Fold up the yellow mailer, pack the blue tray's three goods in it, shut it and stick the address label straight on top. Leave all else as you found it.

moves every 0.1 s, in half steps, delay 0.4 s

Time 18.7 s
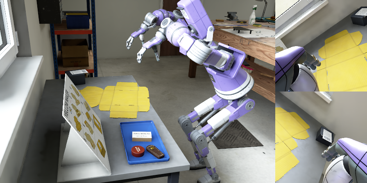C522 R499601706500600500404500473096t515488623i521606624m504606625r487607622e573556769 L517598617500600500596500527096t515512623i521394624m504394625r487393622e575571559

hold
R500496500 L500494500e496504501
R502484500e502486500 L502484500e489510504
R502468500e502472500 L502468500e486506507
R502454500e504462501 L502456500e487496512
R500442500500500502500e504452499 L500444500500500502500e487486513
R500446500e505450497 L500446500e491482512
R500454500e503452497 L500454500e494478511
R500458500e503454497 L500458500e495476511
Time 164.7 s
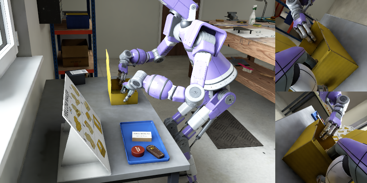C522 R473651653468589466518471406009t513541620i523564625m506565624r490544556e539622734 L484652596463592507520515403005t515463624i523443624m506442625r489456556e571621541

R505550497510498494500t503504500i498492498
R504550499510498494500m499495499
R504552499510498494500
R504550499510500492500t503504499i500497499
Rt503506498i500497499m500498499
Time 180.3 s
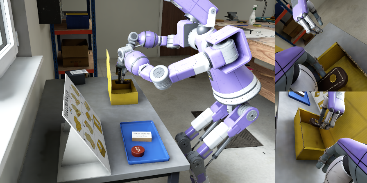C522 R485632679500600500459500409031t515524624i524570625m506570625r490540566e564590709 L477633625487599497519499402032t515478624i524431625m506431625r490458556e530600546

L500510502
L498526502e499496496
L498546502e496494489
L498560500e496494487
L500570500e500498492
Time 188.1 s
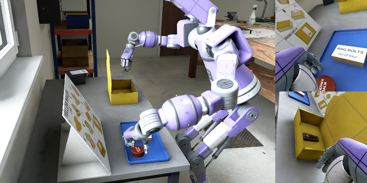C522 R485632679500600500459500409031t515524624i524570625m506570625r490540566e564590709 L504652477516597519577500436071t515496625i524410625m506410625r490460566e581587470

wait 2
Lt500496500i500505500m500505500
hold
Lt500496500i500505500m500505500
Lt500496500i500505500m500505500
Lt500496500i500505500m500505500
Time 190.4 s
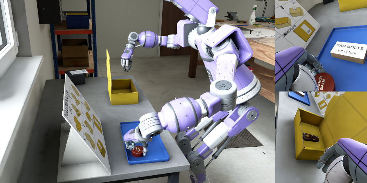C522 R485632679500600500459500409031t515524624i524570625m506570625r490540566e564590709 L504655477515597519577500437049t515487624i524424625m506423625r490459560e580589471

L500460500t500484498r500499498e508476489
L498432500
L499410508500498500500
L498402522
L495422548500496500500
L489456577500494500500
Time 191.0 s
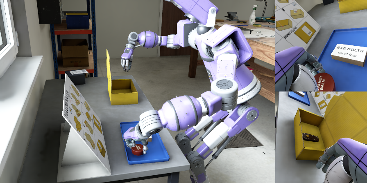C522 R485632679500600500459500409031t515524624i524570625m506570625r490540566e564590709 L504652477515597519577500436049t515487624i524424625m506423625r490458557e581587470

L487482601502492500500
L485496609502490500500e494498501
L485500609502490500500e489496502
L486500607500490500500e483504505
L486500607500492500500e472512509
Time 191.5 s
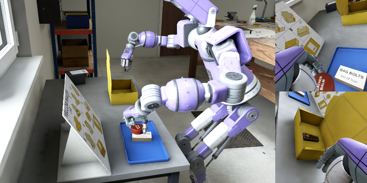C522 R485632679500600500459500409031t515524624i524570625m506570625r490540566e564590709 L503633484515597518579500438049t515487624i524424625m506423625r490458556e585579467

L486500607502492500500e465512512
L485500611502490500500
L487498610500490500500
L488498608500490500500
L487500612502490500500
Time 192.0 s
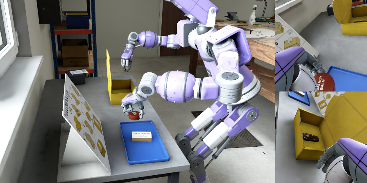C522 R485632679500600500459500409031t515524624i524570625m506570625r490540566e564590709 L499632514513597519584499446049t515487624i524424625m506423625r490458556e582580468

L485500609502490500500
L485500609500492500500e431520542
L484500607500490500500e429518550
L483500609500490500500
L481500608500490500500
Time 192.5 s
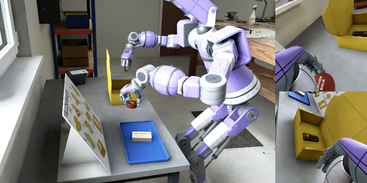C522 R485632679500600500459500409031t515524624i524570625m506570625r490540566e564590709 L495632543512597521588500453049t515487624i524424625m506423625r490458556e569585474

L482502606500490500500
L481500608502490500500
L479502608502492502500e439516586
L478502606500492502500e442510589
L475502607500490502500e447508598
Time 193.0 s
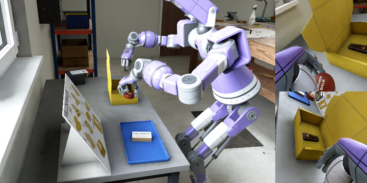C522 R485632679500600500459500409031t515524624i524570625m506570625r490540566e564590709 L491632571510597522592499460049t515487624i524424625m506423625r490458556e551590488

L475502609500490500500e454506603
L476502605500490500500e462502603
L475502607500492500500e470500606
L475502607500492502500e477498610
L476502605500490502500e480480606
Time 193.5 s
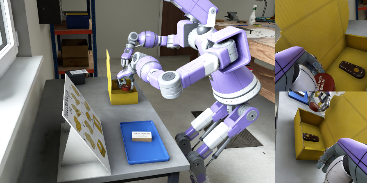C522 R485632679500600500459500409031t515524624i524570625m506570625r490540566e564590709 L485632599508597523595500468049t515487624i524424625m506423625r490458556e535595510

L475504607502490500500e477456608
L476502593502492502500e486452595
L482500574500494502500e497468581
L489500545e504488552
L494500519502498500500
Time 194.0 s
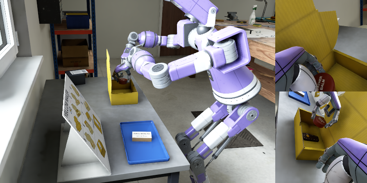C522 R485632679500600500459500409031t515524624i524570625m506570625r490540566e564590709 L479633624507597523597499475049t515487624i524424625m506423625r490458556e527593539

L497500504502498500500
hold
hold
L500518500
L500536500
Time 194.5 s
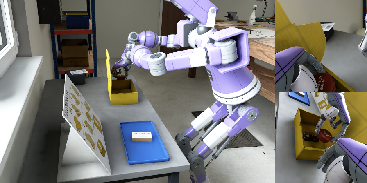C522 R485632679500600500459500409031t515524624i524570625m506570625r490540566e564590709 L475633643505597523598500480049t515487624i524424625m506423625r490458556e526586556

L500556500
L500566500
L500568500
L500566500e512524512
L500550500
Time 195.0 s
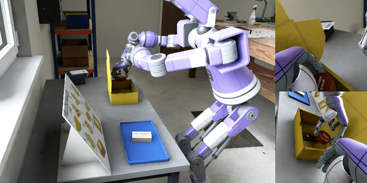C522 R485632679500600500459500409031t515524624i524570625m506570625r490540566e564590709 L475637643505597524598500480049t515487624i524424625m506423625r490458556e527588556

L500532500
L500518500
L500510500
L500506500
hold
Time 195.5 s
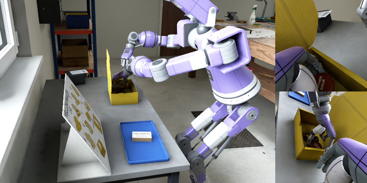C522 R485632679500600500459500409031t515524624i524570625m506570625r490540566e564590709 L475652643505597524598500481049t515487624i524424625m506423625r490458556e530595559

hold
Lt501488499i500505499m500506499r500499500
Lt500496500i500502500m500502500r500499500
Lt500501500i500499500m500499500r500501500
Lt500501500i500499500m500499500r500501500
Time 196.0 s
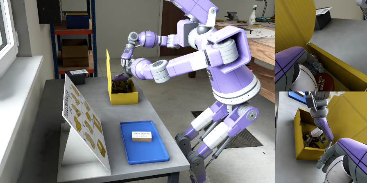C522 R485632679500600500459500409031t515524624i524570625m506570625r490540566e564590709 L475656643505597524598500480049t515487624i524424625m506423625r490458556e531597560

Lt500502500i500498500m500498500
Lt500502500i500498500m500498500
Lt500505500i500494500m500494500r500500502
Lt500503500i500494500m500495500r500501505
Lt500501500r500501505
Lt500498500r500501506
Lr500501505
hold
L502496500r500500502
L502474500
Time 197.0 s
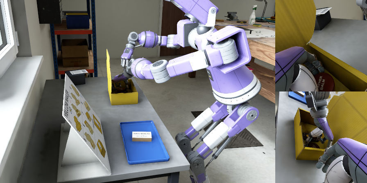C522 R485632679500600500459500409031t515524624i524570625m506570625r490540566e564590709 L475656643505597524598500481062t515493624i524416625m506416625r490459560e531597560

L500448500r500500501
L500418500
L501402494e478452477
L509418465498510502500e476458446
L517446432495520505500e480474411
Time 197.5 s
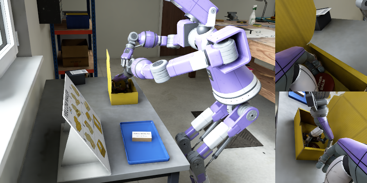C522 R485632679500600500459500409031t515524624i524570625m506570625r490540566e564590709 L475655643505597524598500481060t515491624i524416625m506415625r490460565e531596559

L522472404495526505500e491488386
L524488395495530505500e503492378
L527500391493532505500e513494378
L527504389493532507500e521492382
L527502389493530507500e528488385
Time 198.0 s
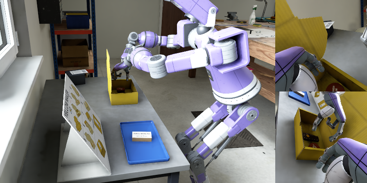C522 R485633679500600500459499409031t515524624i524570625m506570625r490540566e564590709 L477635636504597522597502475060t515491624i524416625m506415625r490460566e525587548

L527502391495530505500e537486389
L526502393495532505500e541480400
L527502391493532507500e549476401
L527502389493532507500e554474407
L527502391493530505500
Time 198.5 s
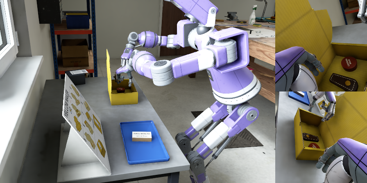C522 R485633679500600500459499409031t515524624i524570625m506570625r490540566e564590709 L482633611503599516588505452060t515491624i524416625m506415625r490460566e529585517

L527502391495530505500
L526500393495530505500
L527502391493532507500
L526500393493530507500
L526502393493530505500
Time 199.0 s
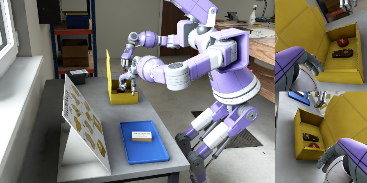C522 R485633679500600500459499409031t515524624i524570625m506570625r490540566e564590709 L490633580500600510569507428060t515491624i524416625m506415625r490460566e542579492

L527502391493532505500e567488458
L525502393495532507500e564490465
L525500391495530507500e561492471
L526500393493530507500
L526500393493532507500
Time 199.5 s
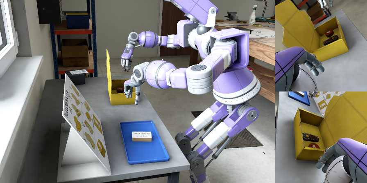C522 R485632679500600500459500409031t515524624i524570625m506570625r490540566e564590709 L497633552496600505547506412060t515491624i524416625m506415625r490460566e560576476

L526500393493532507500
L526502393493530507500
L520502414493524505500
L516500438495518503500
L508500467498510502500
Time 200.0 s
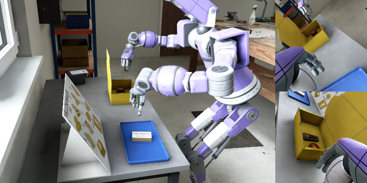C522 R485632679500600500459500409031t515524624i524570625m506570625r490540566e564590709 L504633525490600502521504402060t515491624i524416625m506415625r490460566e576574469

hold
hold
hold
hold
L500522500t500503500i500497500m500497500
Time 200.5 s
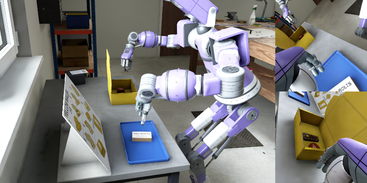C522 R485632679500600500459500409031t515524624i524570625m506570625r490540566e564590709 L508633505486599500502501400060t515491624i524416625m506415625r490460566e583574467

L500548502i500496500m500496500e493510503
L502572502t500503500m500497500e491516504
L502580502e489522506
L502572502e491524506
L500554502e489518506
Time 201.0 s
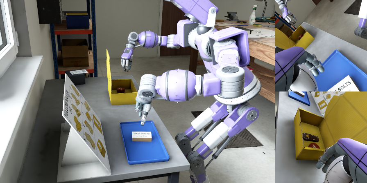C522 R485632679500600500459500409031t515524624i524570625m506570625r490540566e564590709 L508635505486599500502500400061t515491624i524415625m506415625r490460566e582574467

L500536500
L500526500
L500512500
hold
hold
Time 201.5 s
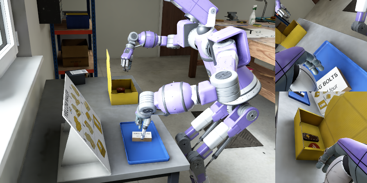C522 R485632679500600500459500409031t515524624i524570625m506570625r490540566e564590709 L508651505486599500502500400067t515494624i524412625m506412625r490460566e579579468

Lt500497500i500503500m500503500
Lt500495500i500505500m500505500
Lm500505500
Lt500496500i500505500m500505500
Lt500496500i500505500m500505500
Lt500496500i500505500m500505500
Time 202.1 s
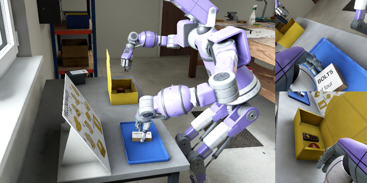C522 R485632679500600500459500409031t515524624i524570625m506570625r490540566e564590709 L508655505486599500502500400066t515494624i524412625m506412625r490460566e579581469

Lt500496500i500505500m500505500
Lt500496500i500505500m500505500
Lt500501500i500505500m500501500
Lt500496500i499501500m500502500
Lt501490499i499503500m500504499r500500498
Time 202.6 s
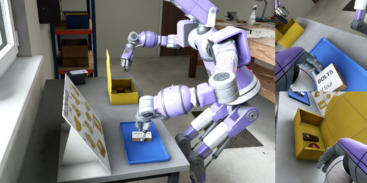C522 R485632679500600500459500409031t515524624i524570625m506570625r490540566e564590709 L508655505486599500502500400050t515487625i524421625m506421626r490460566e579580469

Lt501484498i499505499m500506498r500500497
Lm500507498
Lt501484498i500509499m500509498r500500497
Lr500500497
hold
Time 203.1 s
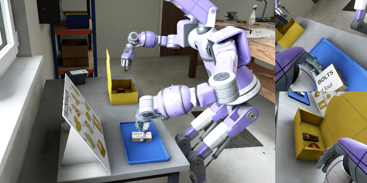C522 R485632679500600500459500409031t515524624i524570625m506570625r490540566e564590709 L508655505486599500502500400047t515486625i524423626m506423626r490460565e579580469

Li499507499r500499497
L500498500
L500490500
L500474500r500499497
L500446500
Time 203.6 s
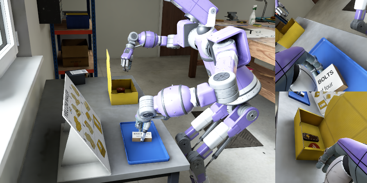C522 R485632679500600500459500409031t515524624i524570625m506570625r490540566e564590709 L508655505486599500502500400046t515485625i524424626m507424625r490460560e579580469

L500422502
L495406513
L492408531
L484434560500498500500e481480503
L480468586500496500500e464490509
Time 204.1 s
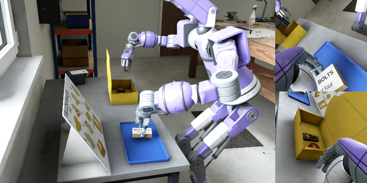C522 R485632679500600500459500409031t515524624i524570625m506570625r490540566e564590709 L508648505486599500502500400046t515485625i524424626m507424625r490458556e580579468

L474490603500494500500e448498517
L475498607
L476500605500496500500
L474498605500496500500
L474498605502494500500
